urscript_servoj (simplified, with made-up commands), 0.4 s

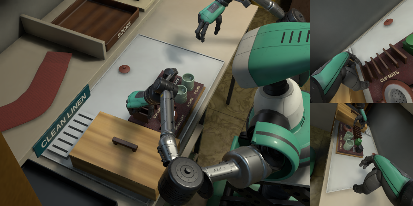R joints -7 80 60 121 117 -89 -23, 412 -322 958, 0 0 -100, 58 82 0, 62, tips 15 8 124, 24 85 125, 6 85 125, -10 40 66, -22 39 59. L joints 136 50 -105 121 73 -71 70, 542 107 881, 0 0 -100, -100 9 0, 38, tips 15 -10 124, 15 -81 125, 6 -45 63, -10 -42 56, -22 -42 51. Torso joints 102. Base. Camera 202 840 1866, 24 -61 -76, -93 -36 0
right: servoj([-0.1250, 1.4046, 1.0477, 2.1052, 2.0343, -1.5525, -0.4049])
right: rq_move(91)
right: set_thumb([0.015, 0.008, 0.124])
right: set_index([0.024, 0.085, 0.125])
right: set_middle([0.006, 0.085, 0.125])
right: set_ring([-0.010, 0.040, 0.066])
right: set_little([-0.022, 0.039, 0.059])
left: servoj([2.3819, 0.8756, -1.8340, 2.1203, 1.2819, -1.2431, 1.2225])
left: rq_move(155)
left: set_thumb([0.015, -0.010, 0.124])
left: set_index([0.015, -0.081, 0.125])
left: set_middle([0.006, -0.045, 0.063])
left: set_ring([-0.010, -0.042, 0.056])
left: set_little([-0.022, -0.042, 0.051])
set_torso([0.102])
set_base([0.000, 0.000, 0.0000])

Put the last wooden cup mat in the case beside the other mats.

right: set_little([-0.021, 0.040, 0.059])
left: rq_move(148)
left: set_thumb([0.015, -0.009, 0.124])
left: set_index([0.015, -0.083, 0.125])
set_base([0.000, 0.000, 0.0001])
